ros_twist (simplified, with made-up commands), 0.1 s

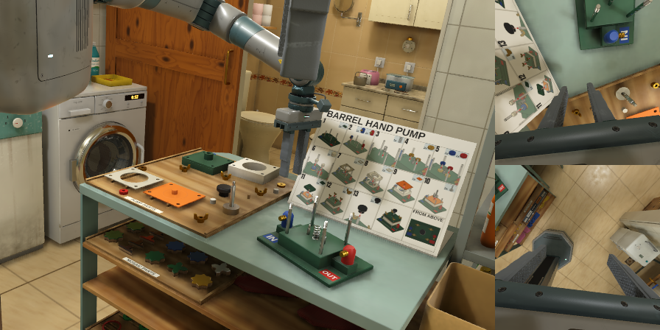R 435 -289 496, 0 0 -100, 0 -100 0, 128. L 515 494 127, 0 -1 -100, -72 -70 1, 40. Camera 411 -687 530, -1 95 -32, 99 5 11

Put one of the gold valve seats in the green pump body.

right_twist: {linear: {x: 0.000, y: 0.000, z: 0.000}, angular: {x: 0.00, y: 0.00, z: 0.00}}
right_gripper: {position: 0.128}
left_twist: {linear: {x: -0.055, y: 0.255, z: -0.075}, angular: {x: -0.01, y: 0.01, z: 0.04}}
left_gripper: {position: 0.040}
